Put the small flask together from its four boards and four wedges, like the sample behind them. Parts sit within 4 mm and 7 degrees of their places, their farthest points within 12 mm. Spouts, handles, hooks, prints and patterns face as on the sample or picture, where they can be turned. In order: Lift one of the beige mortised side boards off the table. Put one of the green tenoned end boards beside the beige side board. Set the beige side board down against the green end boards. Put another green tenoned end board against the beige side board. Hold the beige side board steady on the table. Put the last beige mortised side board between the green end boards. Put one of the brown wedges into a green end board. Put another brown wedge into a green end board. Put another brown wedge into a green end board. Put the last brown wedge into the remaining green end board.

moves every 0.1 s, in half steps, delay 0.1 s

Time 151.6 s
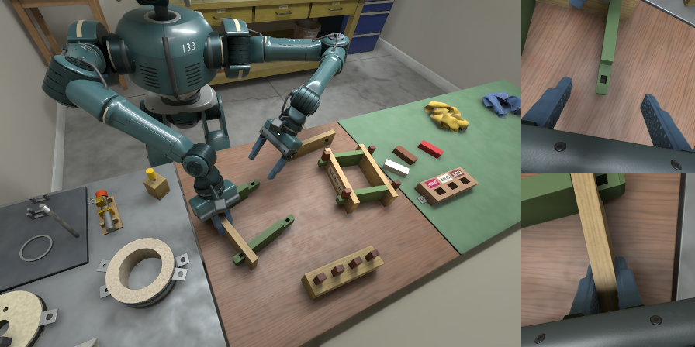C551 R493656327527590467423500437017e413580370 L517637371454582465439501580080e570590457

L604496593503508495500
L606498594503508495500
L606496592505506495500
L605496589505506495500
L601498588503508495500e481534565
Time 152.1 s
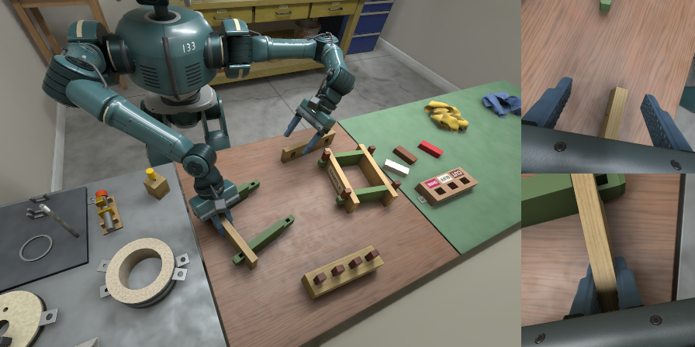C551 R493656327527590467423500437017e413580370 L544636396456584470444500583080e570601484

L589504579503508495500e482532551
L575510563e487524534
L551512542503502497500e491516520
L529514524502502499500
L510508509
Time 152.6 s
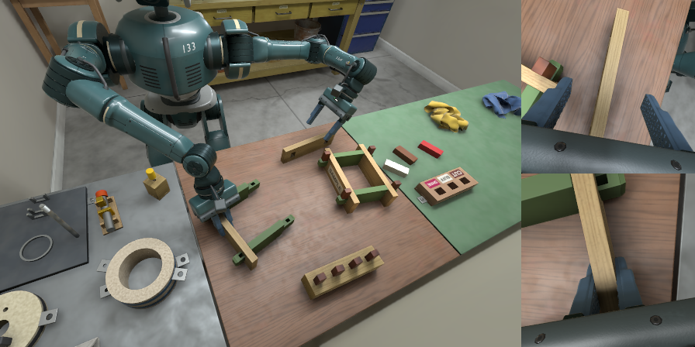C551 R493656327527590467422500437017e413580370 L563637412457586473448501586080e566608496

L503506503
hold
hold
L491516494501500498460
L481538487501500498460
